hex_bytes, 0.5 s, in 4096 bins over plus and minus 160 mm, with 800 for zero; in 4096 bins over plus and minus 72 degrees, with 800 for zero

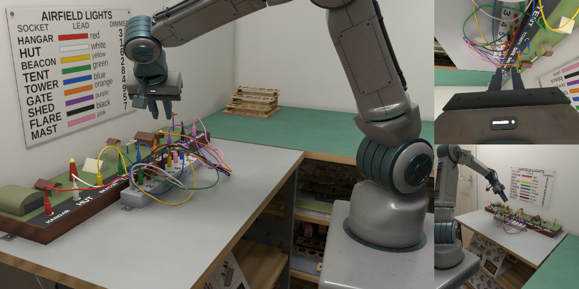R -127 233 938, 5 78 62, -100 0 9, 21. Base. Camera 426, 0 31 95, 100 0 0

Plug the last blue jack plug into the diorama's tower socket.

7FA7FA7F0800800800CFF800800800
